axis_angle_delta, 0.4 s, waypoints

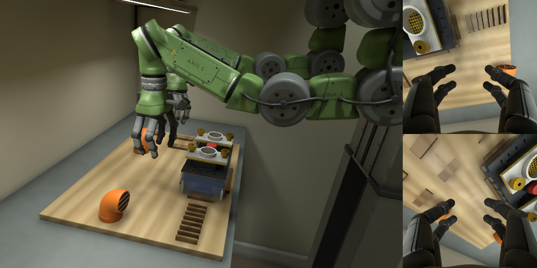R 507 -90 163, -6 15 -99, -77 62 14, 54, tips 18 -35 147, 18 35 147, -18 35 147, -18 -35 147. L 479 142 169, -7 -1 -100, 25 97 -3, 54, tips 18 35 147, 18 -34 146, -18 -35 146, -18 35 146. Base. Camera 277 735 473, 14 -91 -39, -98 -19 10

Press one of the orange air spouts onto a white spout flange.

right position: 8.1 0.0 -1.8; rotation: 0.08 -0.28 0.96 25.4; gripper: 5.4; thumb: 0.0 0.0 0.0; index: 0.0 0.0 0.0; middle: 0.0 0.0 0.0; ring: 0.0 0.0 0.0
left position: 5.3 7.1 -2.7; rotation: -0.06 -0.90 0.42 10.1; gripper: 5.4; thumb: 0.0 0.1 -0.1; index: 0.0 0.0 0.0; middle: 0.0 0.1 0.0; ring: 0.0 0.0 0.0
base: 0.0 0.0 0.0
